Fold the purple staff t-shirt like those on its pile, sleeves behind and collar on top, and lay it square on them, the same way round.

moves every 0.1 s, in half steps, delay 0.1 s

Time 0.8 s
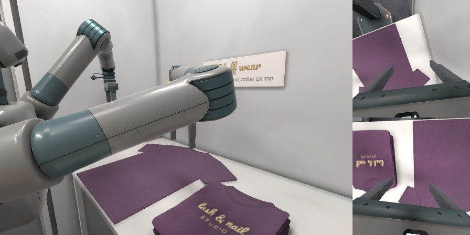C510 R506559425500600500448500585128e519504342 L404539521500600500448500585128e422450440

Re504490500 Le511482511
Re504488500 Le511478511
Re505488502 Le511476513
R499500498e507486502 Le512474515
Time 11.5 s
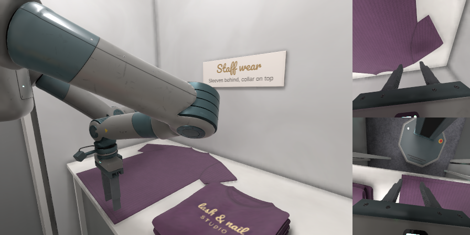C510 R444600389500600500434500575061e511514342 L472577550528593525433499575059e425539457

Le424528551
L499498496e438518544
Le462508530
hold
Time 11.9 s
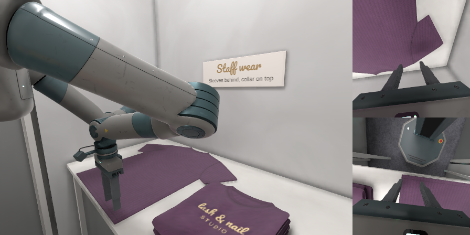C510 R444600389500600500434500575061e511513342 L472577550528593525434499575059e413544464

hold
hold
hold
hold
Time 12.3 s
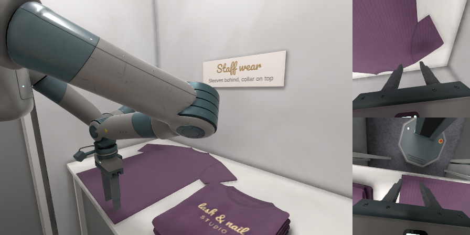C510 R444600389500600500434500575061e511513342 L472577550528593525434500575059e410545466

R497498499 L496498500
R493498498 L486498501500498500500 B502500498
R486498501500498500500 L471498503 B504499494
R480500504500496500500 L455498507500496500500 B507499490
R472500505500494500500 L439498509500494500500 B509498487
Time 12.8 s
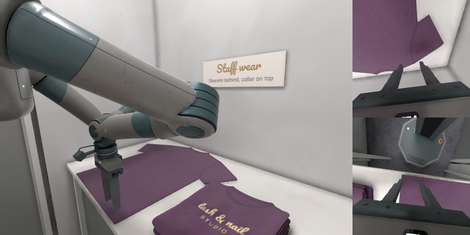C510 R444600389501600500434500575061e511514342 L472577550528593525434500575059e411545466

R465500505500492500500 L422496514500492500500 B512498484
R458498508500490500500 L407498515500490500500 B513497481
R454498509500490500500 L399498516500490500500 B514497480
R452498508500490500500 L393498516501490502500 B515497479
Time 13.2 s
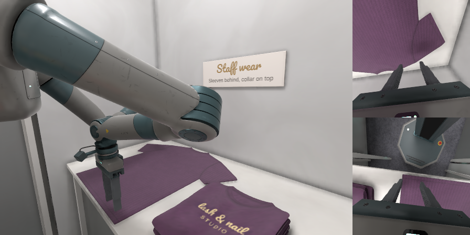C510 R445600389500600500434500575061e513516342 L474577550529593525434500575059e414549466

R449498507500490500500 L389496518501488502500 B516497479
R450498509501488502500 L391498517501490502500 B515497479
R452500510501488502500 L395498517500490500500 B514498480
R455500507500490500500 L401496515500490500500 B512498482
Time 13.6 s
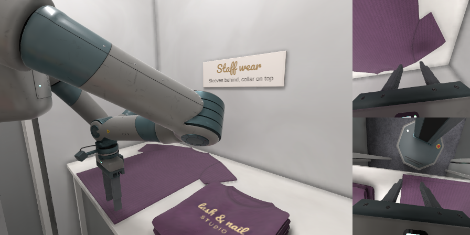C510 R445600389500600500435500576061e514518343 L474577550528593525434500575059e418553467

R462498506500492500500 L413496513500492500500 B511498485
R467498504500494500500 L429496511500492500500 B509498488
R475498503 L447496508 B506499491
R483500500500496500500 L467498504 B503499494
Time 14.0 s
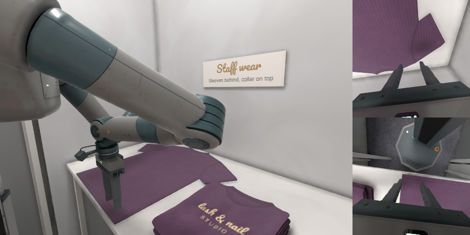C510 R445600389500600500434500575061e515521344 L473577550529593525434500575059e420556467

L481498501
hold
L497496497
hold
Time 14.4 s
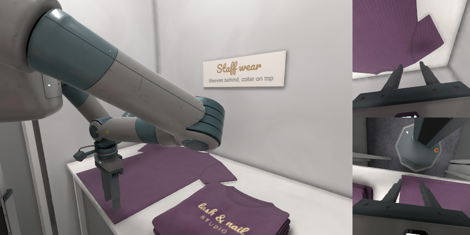C510 R444600389500600500434500575061e514521344 L472577550528593525434500575059e419557468

hold
L506498489
L514496482
L525498466498500501500
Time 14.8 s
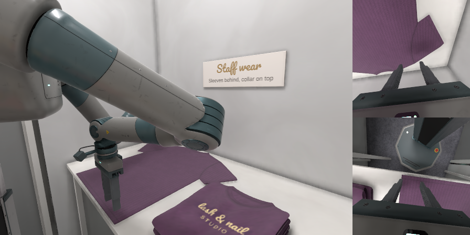C510 R444600389500600500434500575061e514521344 L472577550528593525434500575059e419557467

L537498453
L553498438499500503500
L563498426499500503500
L570500417497500503500
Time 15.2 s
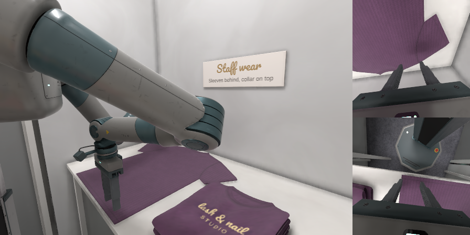C510 R444600389500600500434500575061e514521344 L477577544528593524434500575059e422558463

L573500413497500503500
L575502412497500503500
L575502412497500503500
L575504412497500503500
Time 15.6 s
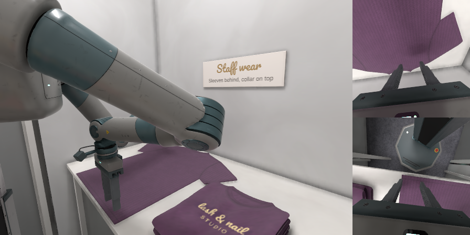C510 R444600389500600500434500575061e514521344 L489578530526594523434500575059e429558455

L574504415497500503500
L572506416497500503500
L572506416495500504500
L572506416
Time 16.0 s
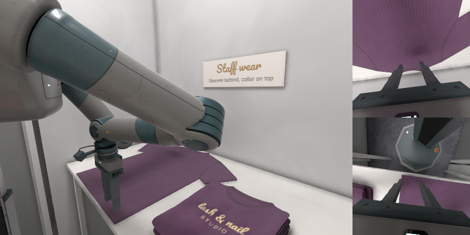C510 R444600389500600500434500575061e514521345 L502579516524595522434500575059e436557447

L571506418497500503500
L569510419497502503500
L570510421497502503500
L569510424497500503500
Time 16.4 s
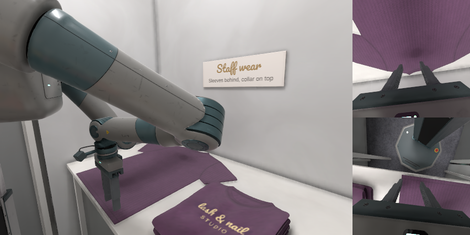C510 R444600389500600500434500575061e514521345 L514580503521596520434500575059e443554439

L569510424496500501500
L567512424496500501500
L565512425496500501500
L565514425497500503500
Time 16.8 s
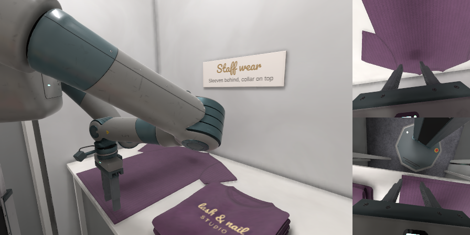C510 R444600389500600500434500575061e514521345 L525583491520596518434500575059e449551432

L563514426497500503500
L566516427497500503500
L564516428497500503500
L564518428e531472492
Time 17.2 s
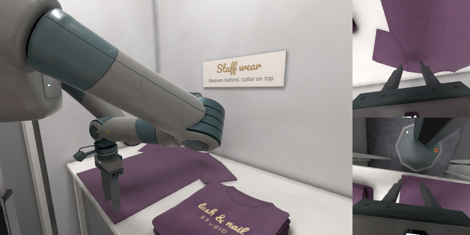C510 R444600389500600500434500575061e514521345 L536585479517597516434500575059e454547427

L563518430496500501500e530472499
L561524431496500501500e529472512
L559530432495500504500e533466513
L556544435495500504500
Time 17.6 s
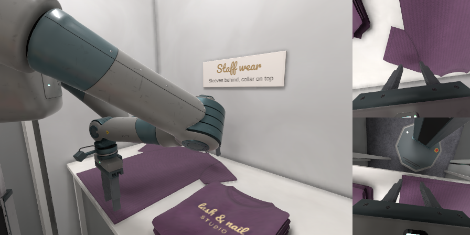C510 R444600389500600500434500575061e514521345 L547589467516598514434500575059e459542425

L551552439495502504500
L545554446494502502500
R497498499 L538548455496500501500
L528536468496500501500
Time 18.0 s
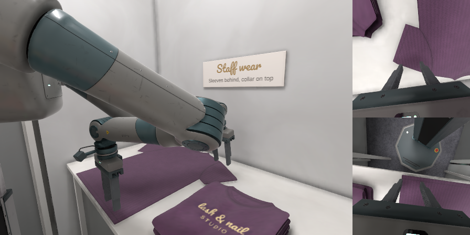C510 R444600389500600500434500575061e514521345 L556597457513598512434499575059e465536426

L519526477
L510512487
hold
hold
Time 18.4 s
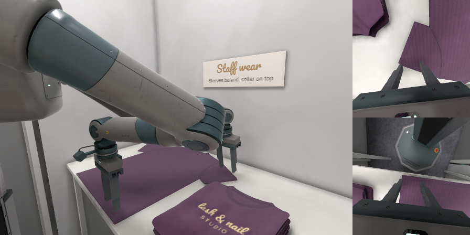C510 R444600389500600500434500575061e514521345 L560603453511599511434500575059e469532426

hold
R498504501 L497502499
R499512503 L497508499
R499524503 L497514499
R500532504 L497520499
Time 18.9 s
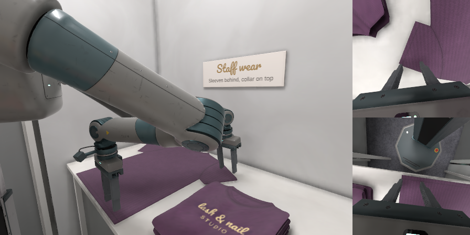C510 R444601389500600500434500575061e514522345 L560604452512599510434500575059e469532426

R500536504 L497522499
R500536504 L497524499
R500532504 L498520501
R499524503 L497516499
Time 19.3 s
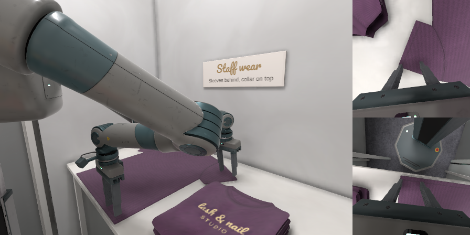C510 R444607390500600500434500575061e513524344 L560607452512599510434500575059e469531427

R499514503
R498506501
hold
hold
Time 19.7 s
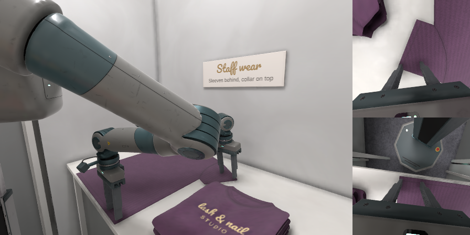C510 R444610390500600500434500575061e512526344 L560610452512599510434500575059e470531427

hold
hold
hold
L496498501
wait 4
R497500499 L498500501
R497502499 L498502501
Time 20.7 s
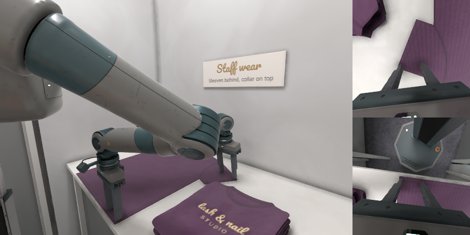C510 R444610390500600500434500575061e512526344 L560610452512599510434500575059e470531427

R498504501 L498504501
R500506500 L497506499
R500506500 L497506499
R499506498 L498506501
